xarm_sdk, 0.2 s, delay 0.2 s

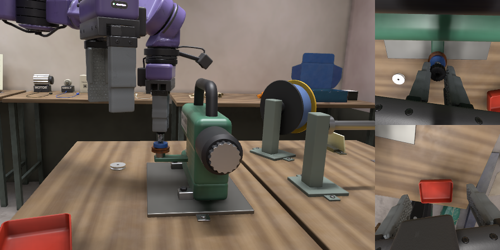R 391 -258 215, 0 0 -100, 0 -100 0, 94. L 549 -79 135, 0 0 -100, -53 -85 0, 25. Base. Camera 273 -668 262, 49 85 -19, 87 -49 3
right.set_servo_cartesian([390.5, -258.5, 215.3, -179.9, 0.0, 0.0])
right.set_gripper_position(850)
left.set_servo_cartesian([549.4, -78.8, 135.3, -179.9, 0.0, -31.8])
left.set_gripper_position(227)
base.move(0.0, 0.0, 0.0)

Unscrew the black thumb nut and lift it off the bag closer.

right.set_servo_cartesian([390.9, -258.3, 215.6, -180.0, 0.0, 0.0])
left.set_servo_cartesian([549.6, -79.0, 136.1, -180.0, 0.1, 25.7])
left.set_gripper_position(2)
